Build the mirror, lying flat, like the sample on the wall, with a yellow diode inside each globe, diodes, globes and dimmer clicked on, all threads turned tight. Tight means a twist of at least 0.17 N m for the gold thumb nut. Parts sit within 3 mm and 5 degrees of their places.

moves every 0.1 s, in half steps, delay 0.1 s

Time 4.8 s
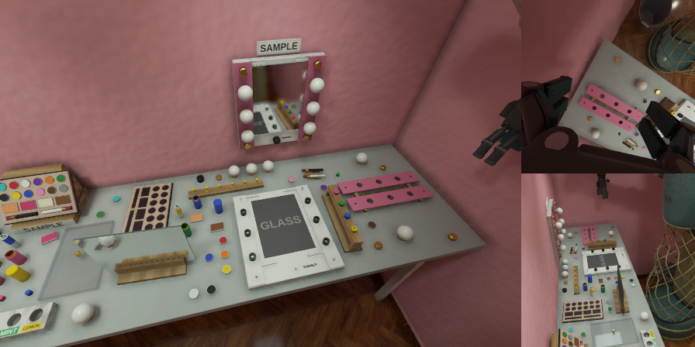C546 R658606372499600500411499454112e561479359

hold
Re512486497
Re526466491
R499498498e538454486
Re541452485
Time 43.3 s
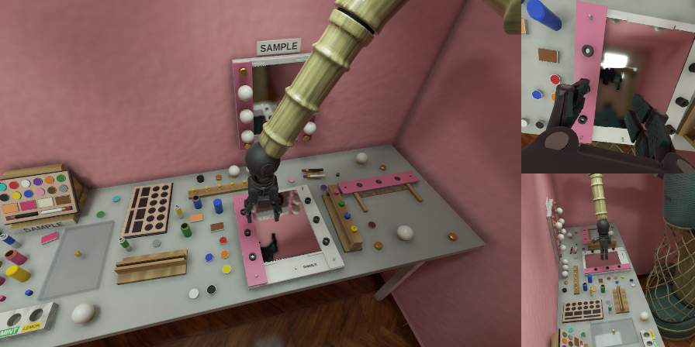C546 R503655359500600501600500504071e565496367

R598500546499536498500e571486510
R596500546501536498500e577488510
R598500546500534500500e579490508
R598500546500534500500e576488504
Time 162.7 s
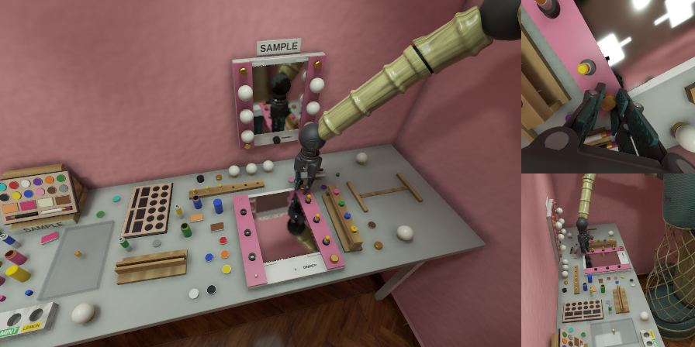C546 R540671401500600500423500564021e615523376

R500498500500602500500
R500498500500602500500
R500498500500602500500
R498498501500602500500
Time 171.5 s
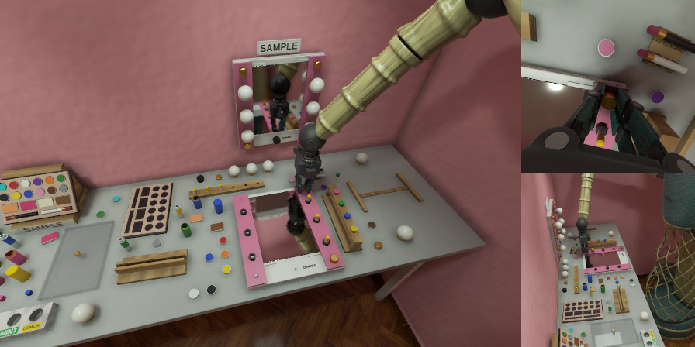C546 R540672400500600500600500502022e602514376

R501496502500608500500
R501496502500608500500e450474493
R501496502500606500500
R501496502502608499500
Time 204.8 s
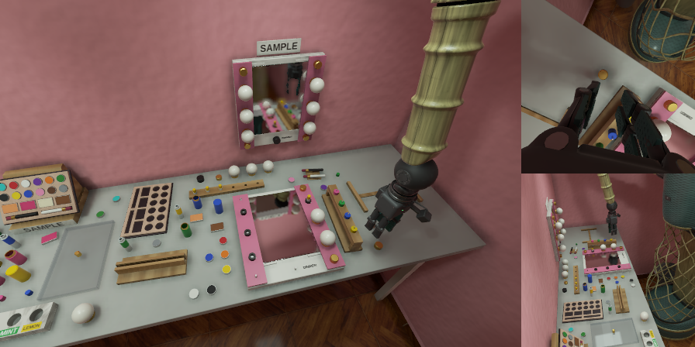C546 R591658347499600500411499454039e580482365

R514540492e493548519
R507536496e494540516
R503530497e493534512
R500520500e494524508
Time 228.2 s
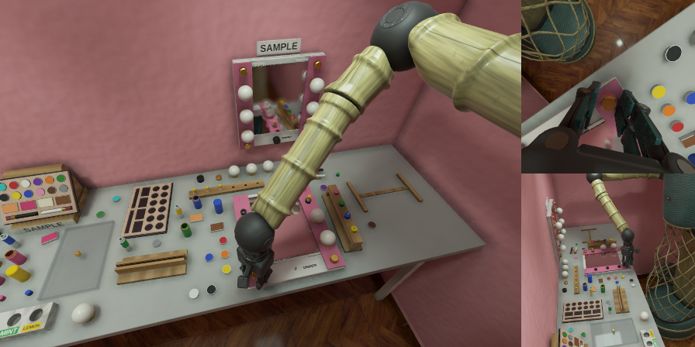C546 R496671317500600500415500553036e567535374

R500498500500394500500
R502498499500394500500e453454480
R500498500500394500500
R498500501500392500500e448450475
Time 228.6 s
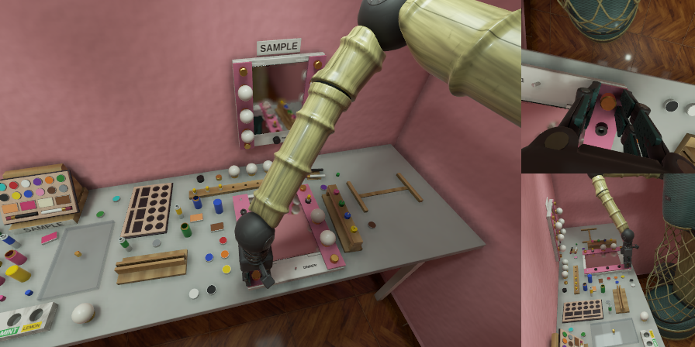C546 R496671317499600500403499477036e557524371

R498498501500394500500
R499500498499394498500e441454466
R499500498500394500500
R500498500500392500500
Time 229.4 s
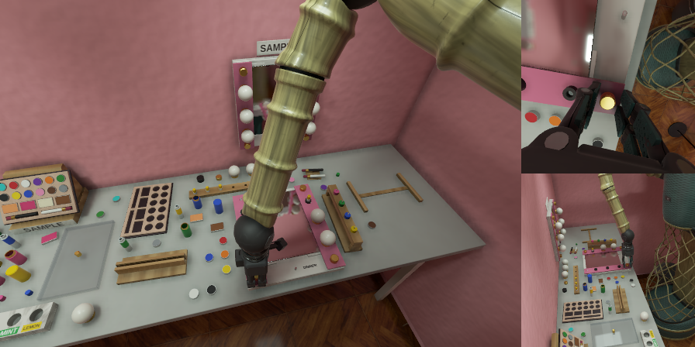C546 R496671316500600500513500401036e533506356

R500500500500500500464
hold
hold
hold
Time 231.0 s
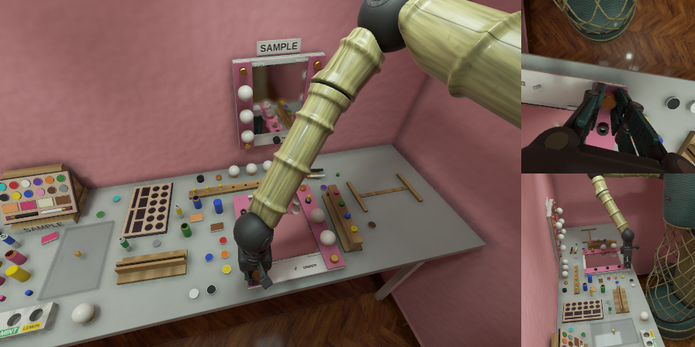C546 R496671317500600501400500501021e560528372

R501500498498608501500
R501500498500608500500e551556513
R501500498500606500500
R501500498500606500500
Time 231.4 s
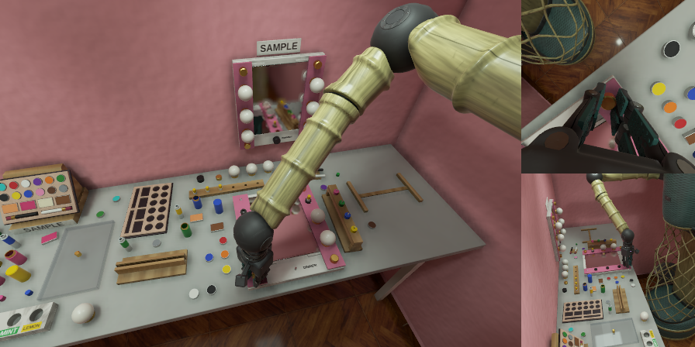C546 R496671317500600501432500573021e570539375

R499500498500608500500
R499500496500608500500e545554504
R501500496500606500500
R501500496500606500500
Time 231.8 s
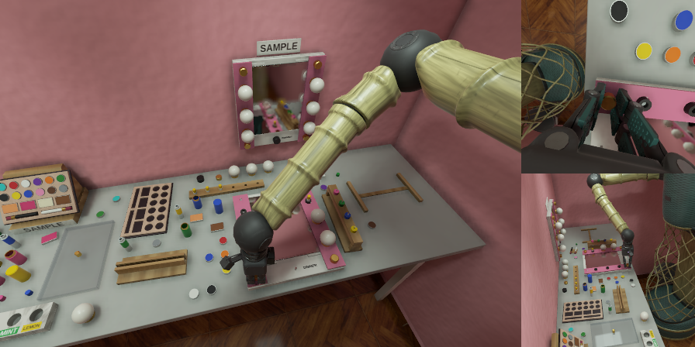C546 R496671317500600500505500600021e579550376

R501500496500608500500e536552496
R499500496500608500500
R499500496500608500500
R499500496500606500500e533554491
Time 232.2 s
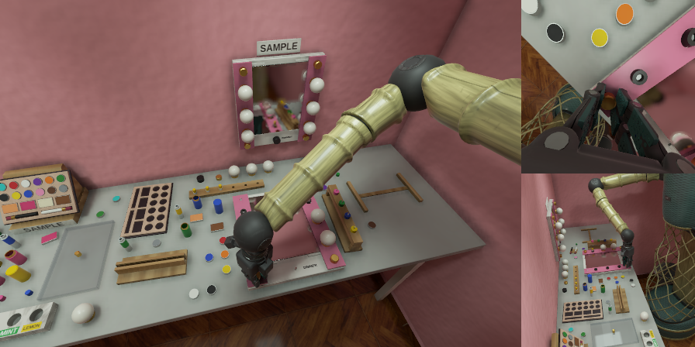C546 R496671317500600500576500565021e587561376

R499500496500606500500
R499500496500608500500
R499500496500608500500e527554486
R499500496500606500500
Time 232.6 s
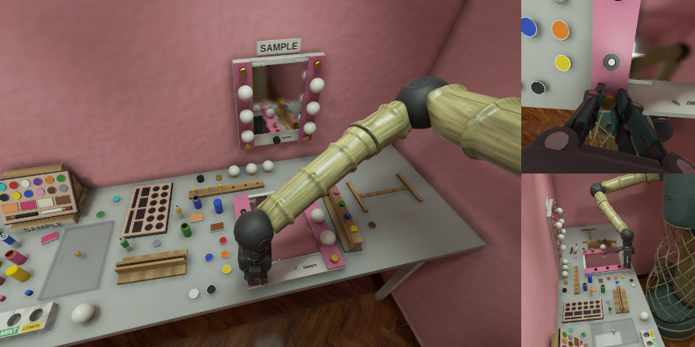C546 R496671317500600500600500491021e594571374

R499500496500598500500
R499500496500562500500
R499500496500524500500
hold
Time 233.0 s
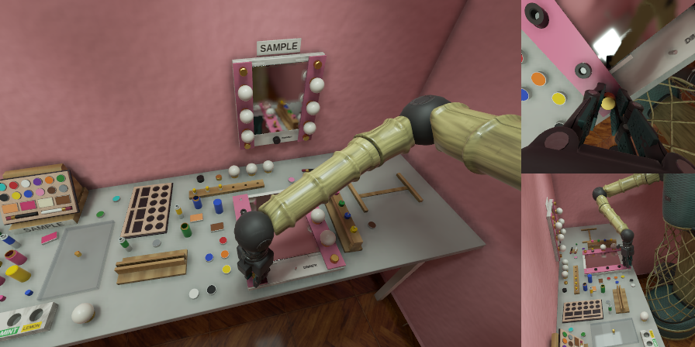C546 R496671317500600500573500431021e599580371

hold
R499500496500498500515
hold
R499500496
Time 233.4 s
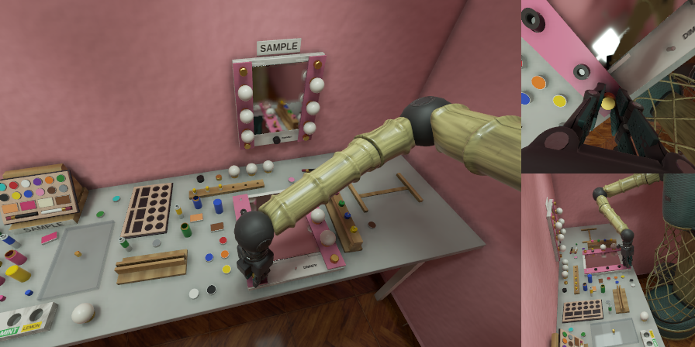C546 R496671317500600500571500430024e599580371

hold
R499500498500492500500
R500500500500454500500e491484505
R500498500500414500500
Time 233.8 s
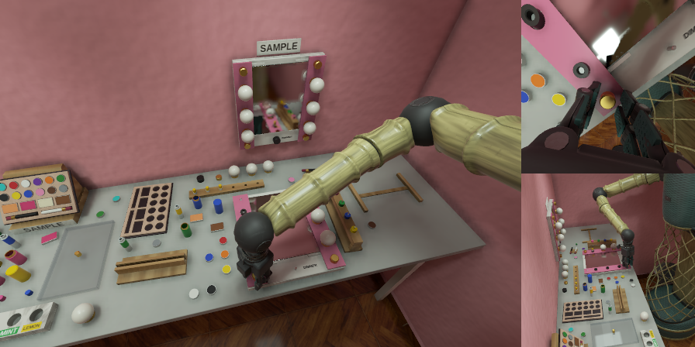C546 R496671317500600500573500432036e598580371

R500498500500398500500
R498500499500394500500
R498500501500392500500e470450512
R500498500500392500500
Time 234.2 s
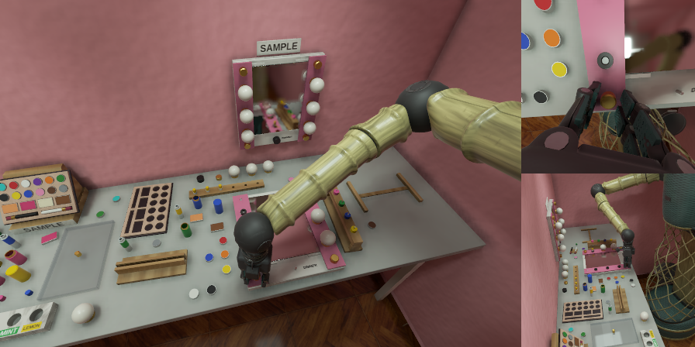C546 R496671316500600500600500495036e593571374

R500498500500394500500e471454508
R500498500500394500500
R500500500498392499500
R500498500499392498500e466448505
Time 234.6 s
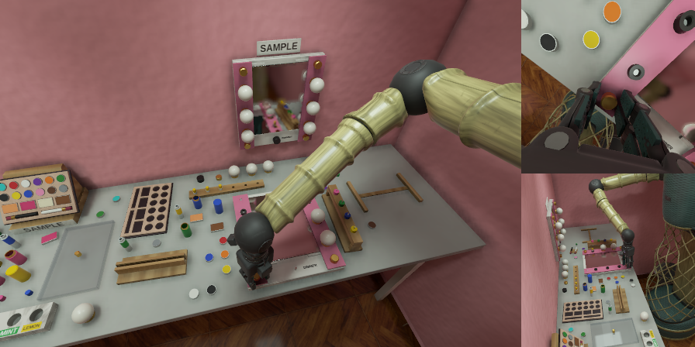C546 R496671317500600501573500569036e586560376

R500498500500394500500
R499500498500394500500
R500500500500392500500e462452498
R500498500500392500500
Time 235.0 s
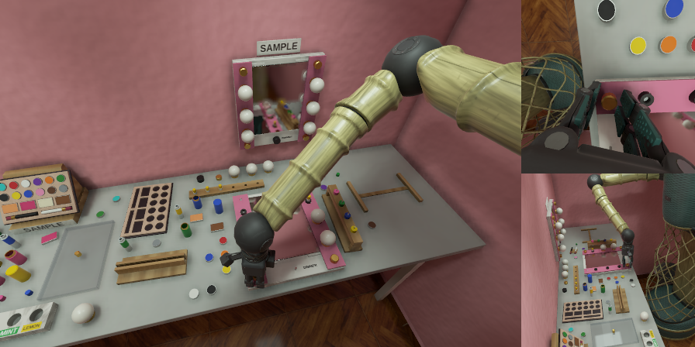C546 R496671317500600501501499600036e578549376

R500498500498394501500
R498498501498394501500e459448493
R498498501500394500500
R500498500500392500500e455450487
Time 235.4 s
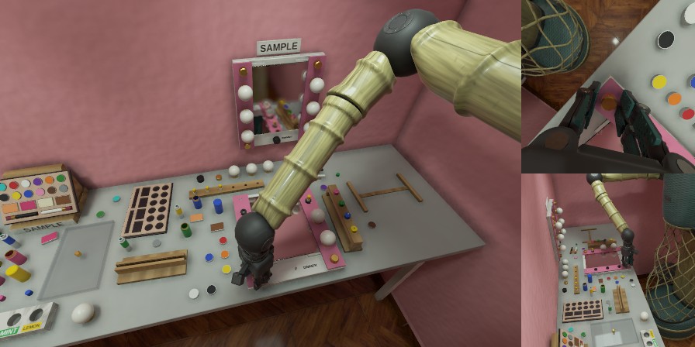C546 R496671317499600500428500570036e570538375

R500500500500392500500
R500500500500394500500e452454482
R500498500500394500500
R500498500500392500500e448450477
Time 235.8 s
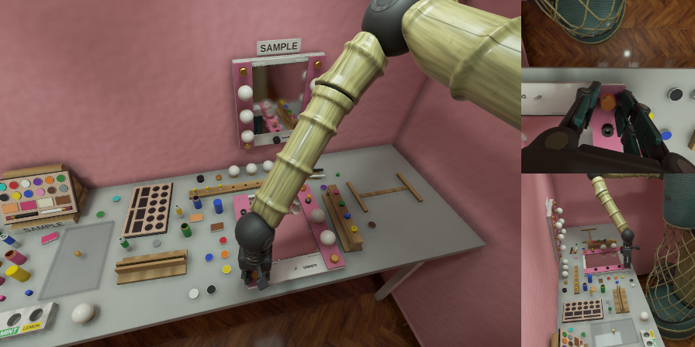C546 R496671317499600500400499497036e560527372

R500498500502392499500
R499500498502394499500e444458470
R498500501500394500500
R500498500499394498500e442454464
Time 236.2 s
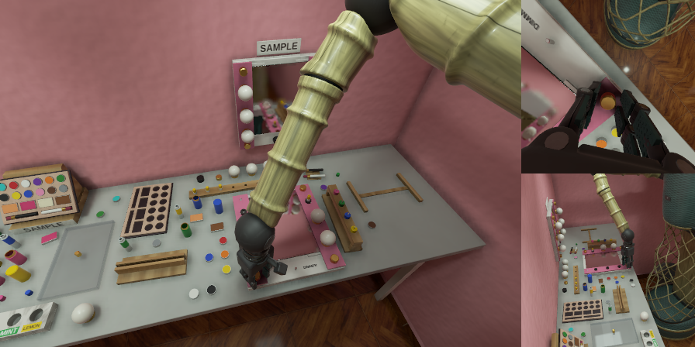C546 R496671316499600500433500425036e548517366

R500496500500394500500
R500500500500400500500
R500500500500436500500
hold
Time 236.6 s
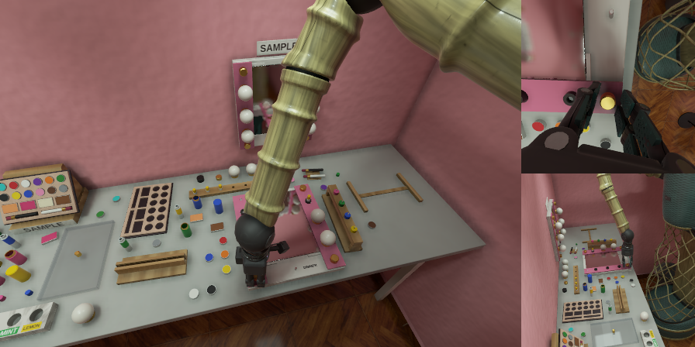C546 R496671317499600500505500400036e535507358

hold
R500500500500500500464
hold
hold
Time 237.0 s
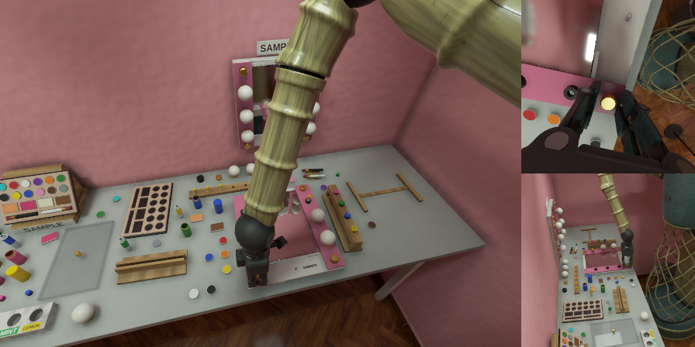C546 R496671317500600499516500401036e533506356

hold
R500500500500508500500
R500500500500546500500
R499500498500586500500e557538542
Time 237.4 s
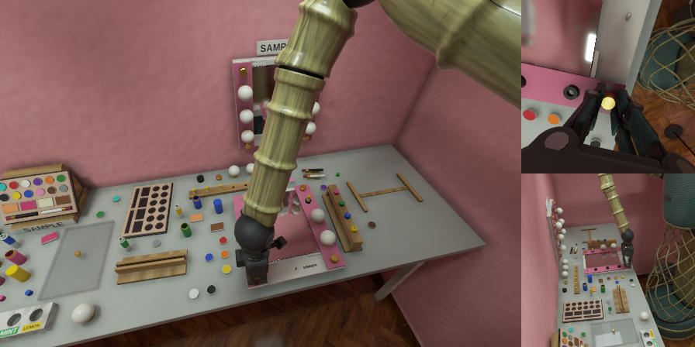C546 R496671317500600500514500401021e533506356

R499500498500604500500
R499500498500606500500e565552542
R499500498500606500500
R499500498500608500500
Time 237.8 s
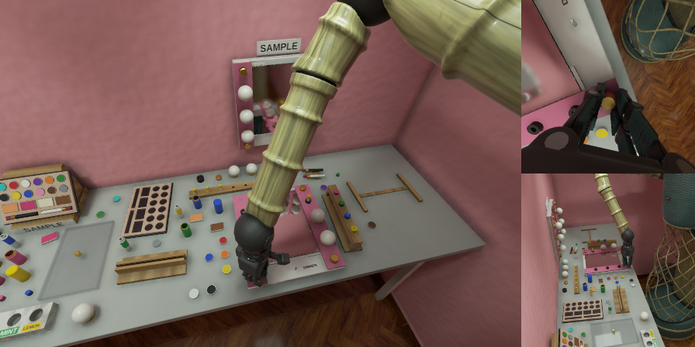C546 R496671317500600500446500416021e545515365

R499500498500608500500e558548532
R499500498500608500500
R499500498500606500500
R499500498500606500500e553552521
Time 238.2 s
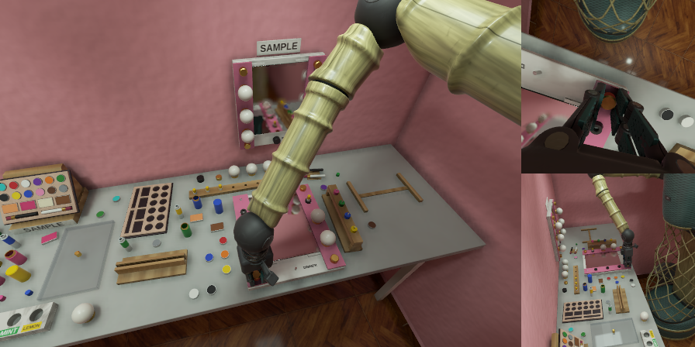C546 R496671317500600500402500481021e557525371

R499500498500608500500
R499500498501608502500
R499500498501606502500
R499500498500606500500e548556510
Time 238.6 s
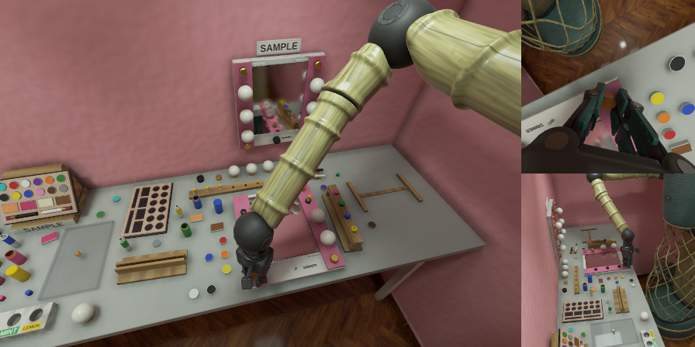C546 R496671317500600500418500557021e568536375

R499500498500608500500
R499500496501608502500
R499500496501606502500
R499500496500606500500e542554501
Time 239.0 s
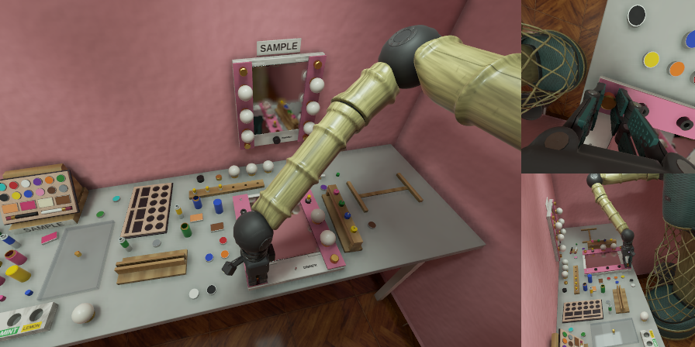C546 R496671317501600500485500599021e577547376

R499500496500608500500
R499500496500608500500
R499500496500606500500e534552495
R499500496500606500500
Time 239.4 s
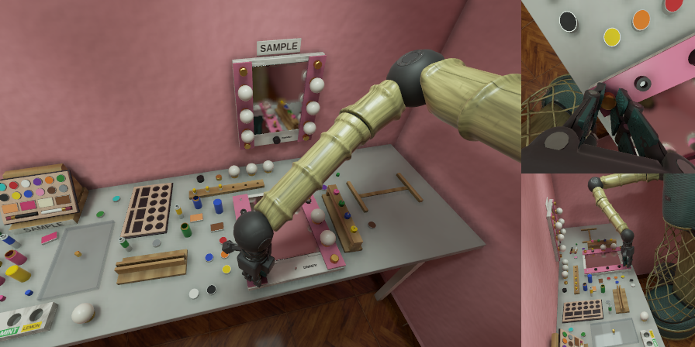C546 R496671317500600500561500579021e585558376

R499500496500606500500
R499500496500608500500e532554489
R499500496500608500500
R499500496500606500500
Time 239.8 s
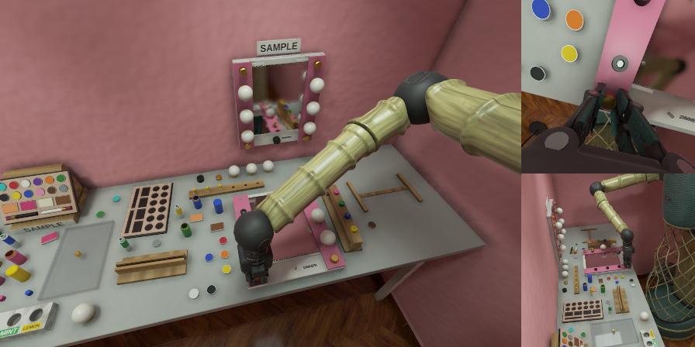C546 R496671317500600500599500511021e592569374

R499500496500606500500e525550485
R499500496500600500500
R499500496500562500500
R499500496499522498500
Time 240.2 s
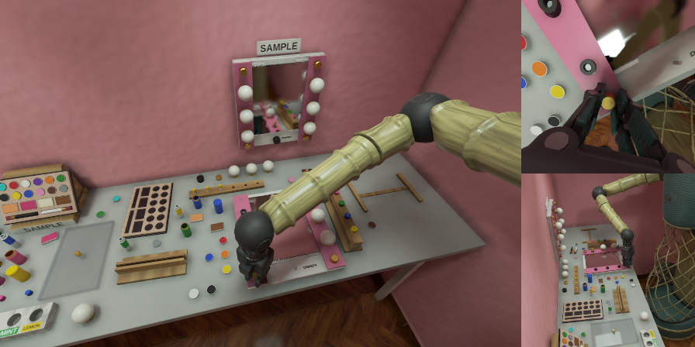C546 R496671317500600500579500438021e598579371

hold
hold
R499500496500500500515
hold
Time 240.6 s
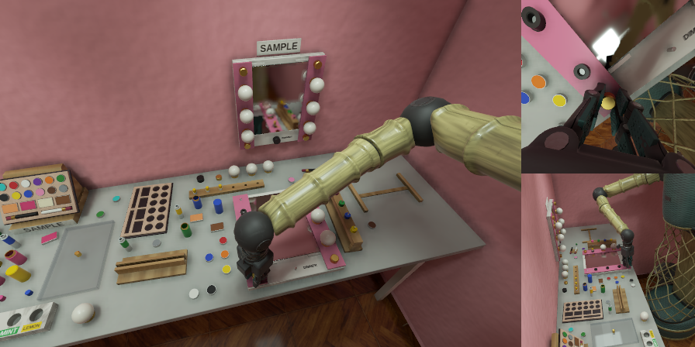C546 R496671317500600500572500430021e599581371

hold
hold
R499500498500492500500
R499500498500454500500e491484506
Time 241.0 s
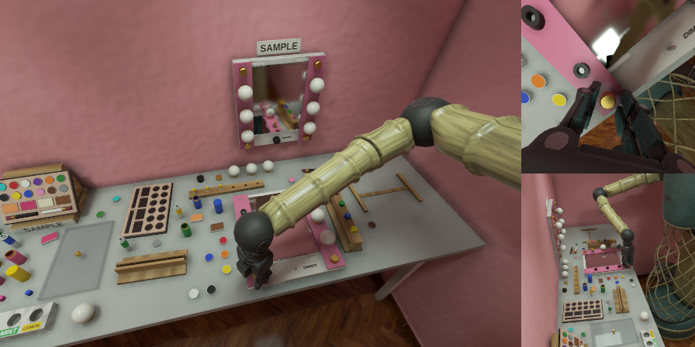C546 R496671317500600500572500430036e599581371

R500498500500414500500
R500498500500396500500
R500498500500394500500e470450512
R500500500500394500500
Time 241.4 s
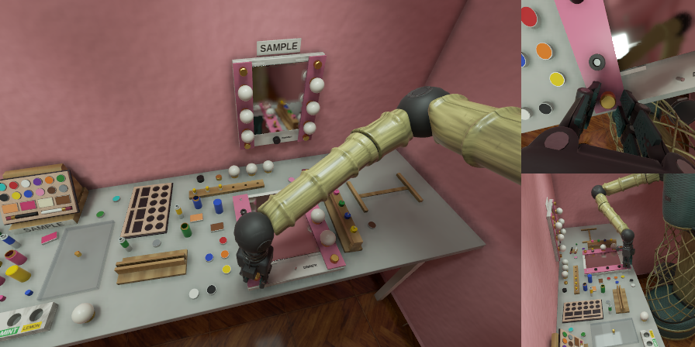C546 R496671317500600500597500476036e595574373

R500500500498394501500
R500498500500392500500e469452508
R500498500500392500500
R500498500499394498500
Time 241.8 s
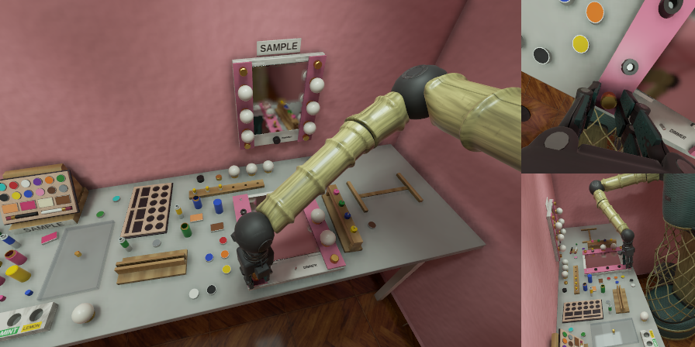C546 R496671317500600500585500553036e588563375

R498498501500394500500e464448504
R498500501500394500500
R500500500500392500500e465454499
R500498500500392500500
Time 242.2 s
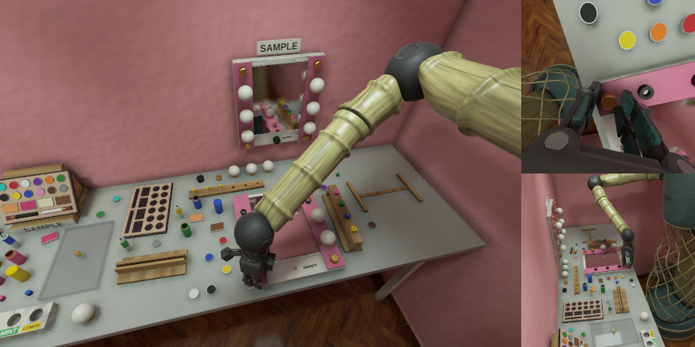C546 R496671317500600501521499598036e580552376

R499498498500394500500
R500498500499394498500e462450496
R500498500499394498500
R500500500498394501500
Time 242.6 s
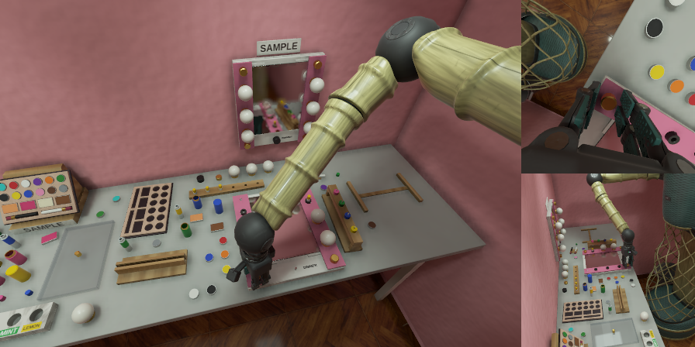C546 R496671317500600501444499583036e572541375

R500500500500392500500
R500498500500392500500e455452485
R499498498500394500500
R500500500500394500500
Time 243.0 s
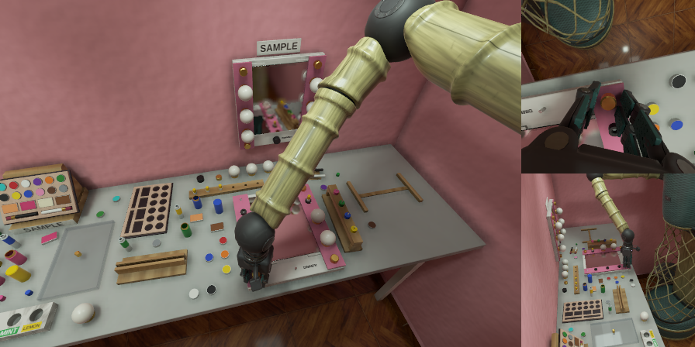C546 R496671317499600500401499516036e563530373

R498498501500394500500e448452477
R498498501500392500500
R500500500500392500500e444454470
R500498500499394498500
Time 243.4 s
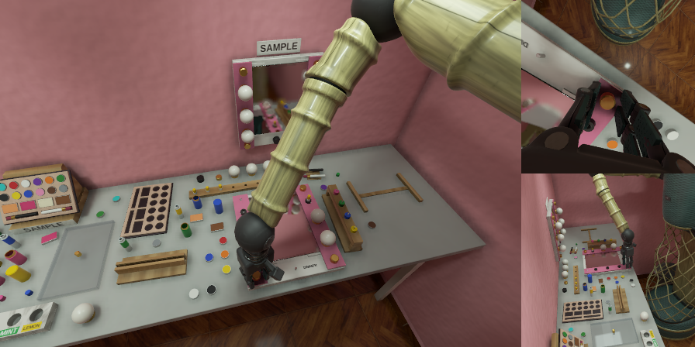C546 R496671317499600500420499441036e552520368

R500498500499394498500e440454462
R500498500500392500500
R500500500500400500500
R500500500500438500500
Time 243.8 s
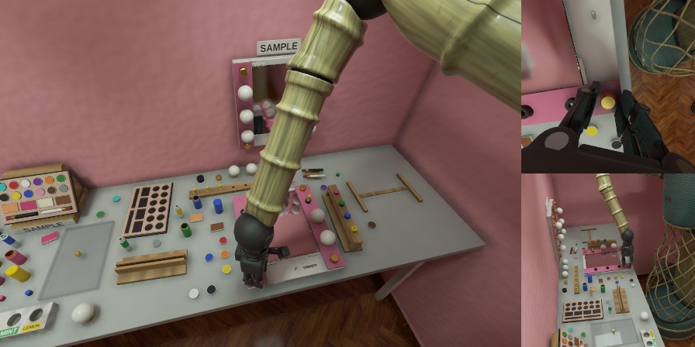C546 R496671317500600499487499401036e539510360

hold
hold
R500498500500500500464
hold
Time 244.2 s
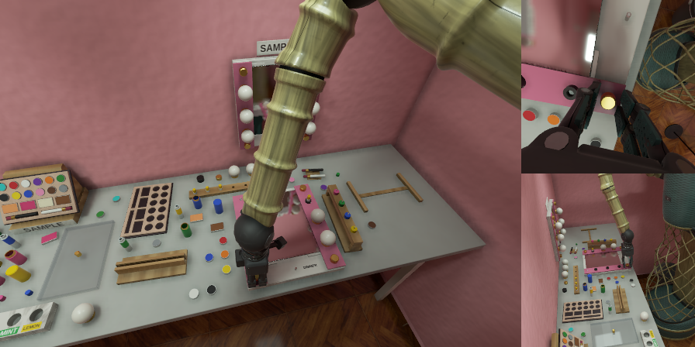C546 R496671317500600499515499401036e533506356

hold
hold
R500500500500508500500
R499500498500544500500e532522525
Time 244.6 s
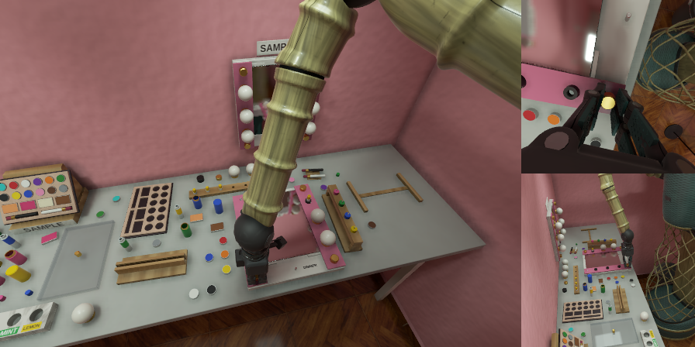C546 R496671317500600499515499401021e533506356

R499500498500584500500
R499500498500604500500e567548546
R499500498500608500500
R499500498500608500500
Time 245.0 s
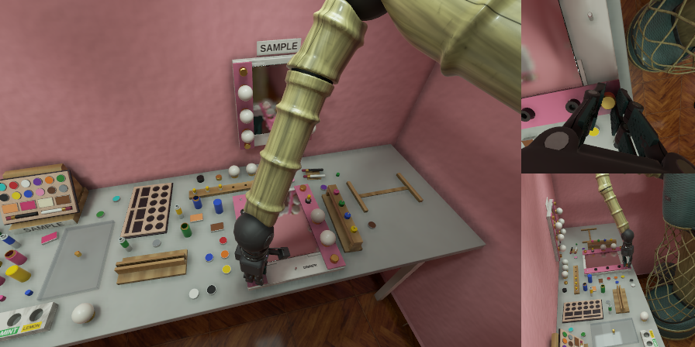C546 R496671317500600500464500407021e543512363

R499500498500608500500e561554533
R499500498500608500500
R499500498501608502500
R499500498501608502500e554554523
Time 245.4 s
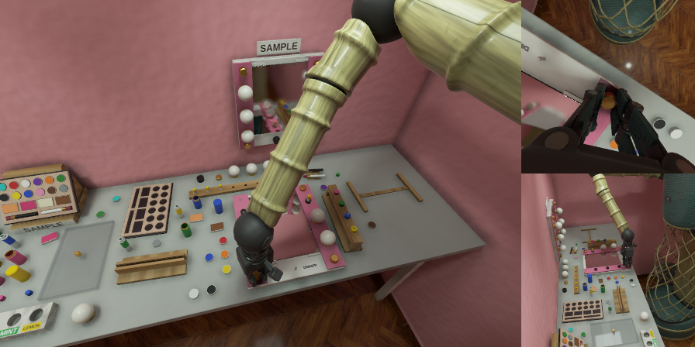C546 R496671317500600500408500462021e555523370

R499502498500608500500
R499502498498606501500
R499502498500606500500
R499502498500608500500e554556514
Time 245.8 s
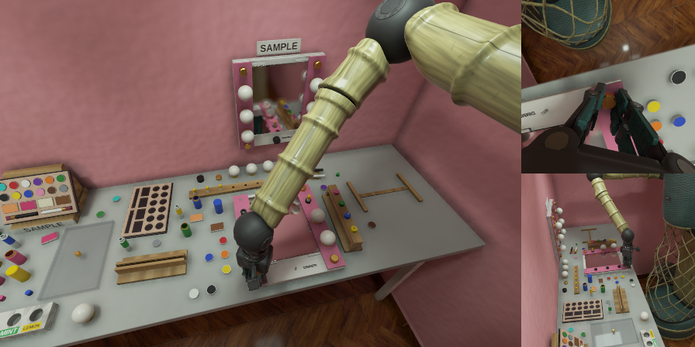C546 R496671317500600500408500540021e565533374

R499502498500608500500
R501502498501608502500
R501502496501610502500e545556504
R499502496500610500500
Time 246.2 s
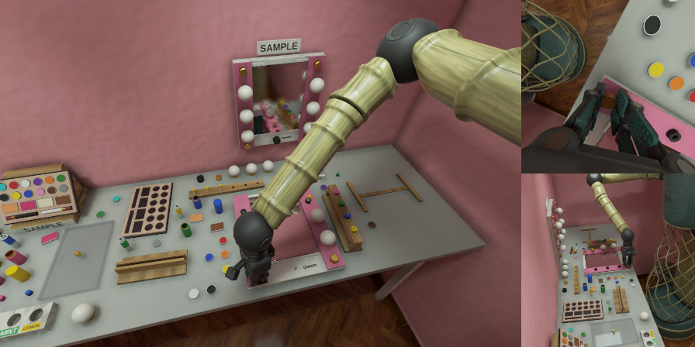C546 R496671317500600501464499593022e575544376

R501502496498610501500
R499502496498612501500e546558500
R499502496498610501500
R501502496500610500500
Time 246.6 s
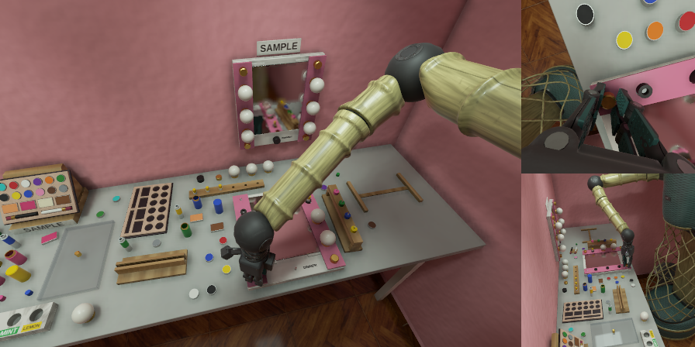C546 R496671317500600501543499590022e583556376

R501502496500610500500e533552493
R499502496500610500500
R499502496498610501500e534558489
R499502496498610501500
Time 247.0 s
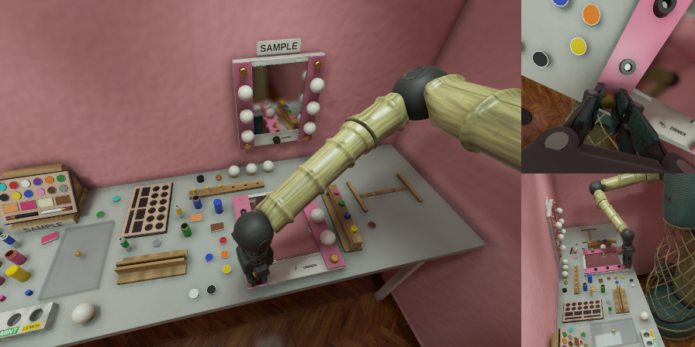C546 R496671317500600501595499532022e590566375

R499502496500608500500
R499502496500610500500e531556483
R499502496498602501500
R499502496498566501500
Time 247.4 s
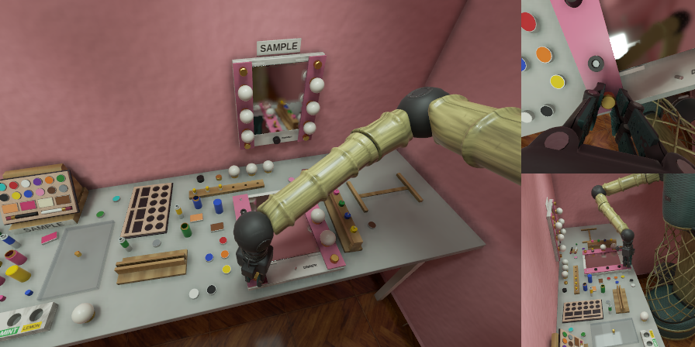C546 R496671317500600500589500454022e597577372

R499502496500526500500
hold
hold
R499502496498502501515
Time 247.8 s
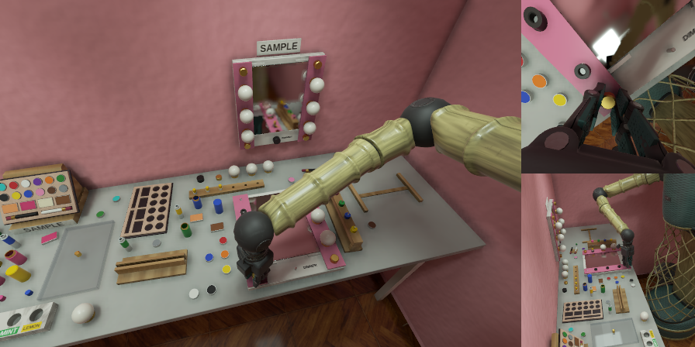C546 R496671317500600500572500431021e599581371

hold
hold
hold
hold
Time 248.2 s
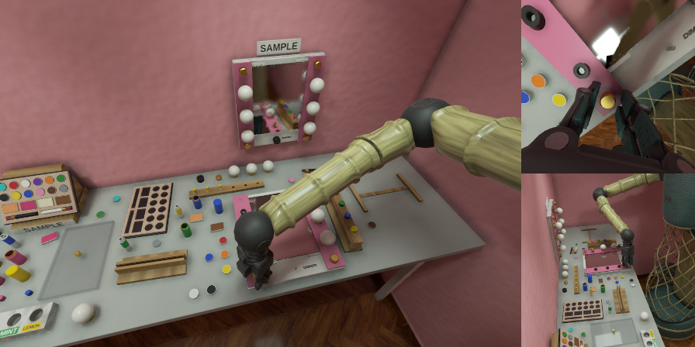C546 R496671317500600500572500430037e599581371

hold
R500468500
R501438504502498499526
R501432518501486498500
R505444532503472495500
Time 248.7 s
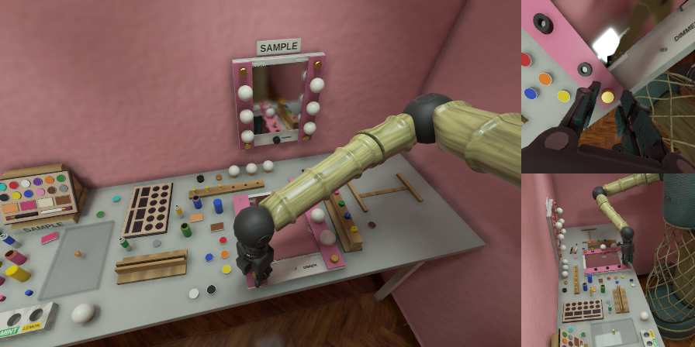C546 R496665317500600500572500430038e599578372

R504460545505452495500e502450514
R505478548506436492500
R508490554508430492500
R508496558510428491500
